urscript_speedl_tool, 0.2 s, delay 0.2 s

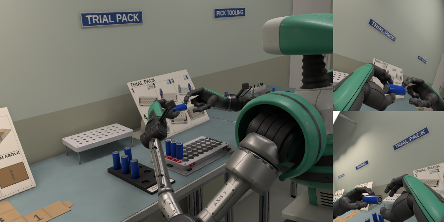R 75 310 1150, -82 28 -50, -56 -57 60, 34, tips 15 22 124, 24 72 125, 6 71 125, -10 40 66, -21 39 60. L 7 307 1090, 61 23 76, 61 47 -64, 19, tips 15 -30 124, 24 -64 125, 6 -64 125, -10 -42 56, -22 -41 51. Base. Camera 529, -2 27 96, 100 6 0

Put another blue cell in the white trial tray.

speedl(in_tool([0.023, 0.001, 0.069, -0.01, 0.03, 0.01]), a=5) # right
rq_move(181) # right
set_thumb([-0.001, 0.023, 0.000]) # right
set_index([0.000, -0.022, 0.000]) # right
set_middle([0.005, -0.024, 0.000]) # right
set_ring([0.000, 0.000, 0.000]) # right
set_little([0.000, 0.000, 0.000]) # right
speedl(in_tool([0.000, 0.000, 0.000, 0.00, 0.00, 0.00]), a=5) # left
rq_move(245) # left
set_thumb([0.000, 0.000, 0.000]) # left
set_index([0.000, 0.000, 0.000]) # left
set_middle([0.000, 0.000, 0.000]) # left
set_ring([0.000, 0.000, 0.000]) # left
set_little([0.000, 0.000, 0.000]) # left
set_base([0.000, 0.000, 0.00])
